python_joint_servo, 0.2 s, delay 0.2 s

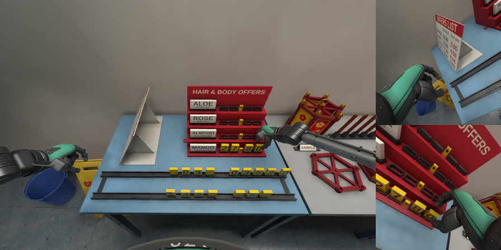R joints 47 61 -75 85 42 -34 46, 524 -348 88, 2 -1 -100, 100 -1 2, 38, tips 15 25 124, 24 74 126, 7 82 128, -10 40 66, -21 39 60. L joints 58 102 -91 128 39 -33 55, 346 377 186, 0 0 -100, -100 0 0, 5, tips 15 -39 124, 21 -82 125, 6 -37 72, -10 -40 66, -22 -39 60. Torso joints 428. Base. Head 0 46. Camera 82 0 669, 70 0 -72, 0 -100 0
right.servo_j([0.823, 1.063, -1.307, 1.484, 0.728, -0.598, 0.795])
right.gripper.move(0.038)
right.move_thumb(0.015, 0.025, 0.124)
right.move_index(0.024, 0.074, 0.126)
right.move_middle(0.007, 0.082, 0.128)
right.move_ring(-0.010, 0.040, 0.066)
right.move_little(-0.021, 0.039, 0.060)
left.servo_j([1.016, 1.774, -1.592, 2.238, 0.684, -0.573, 0.961])
left.gripper.move(0.005)
left.move_thumb(0.015, -0.039, 0.124)
left.move_index(0.021, -0.082, 0.125)
left.move_middle(0.006, -0.037, 0.072)
left.move_ring(-0.010, -0.040, 0.066)
left.move_little(-0.022, -0.039, 0.060)
torso.move(0.428)
base.move(0.000, 0.000, 0.000)
head.move(0.000, 0.799)

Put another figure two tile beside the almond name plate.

right.servo_j([0.739, 1.241, -1.285, 1.719, 0.646, -0.612, 0.915])
right.gripper.move(0.030)
right.move_index(0.023, 0.069, 0.125)
right.move_middle(0.007, 0.070, 0.125)
left.servo_j([1.016, 1.774, -1.592, 2.239, 0.683, -0.573, 0.963])
left.move_index(0.021, -0.082, 0.126)
left.move_ring(-0.010, -0.041, 0.065)
left.move_little(-0.021, -0.039, 0.060)
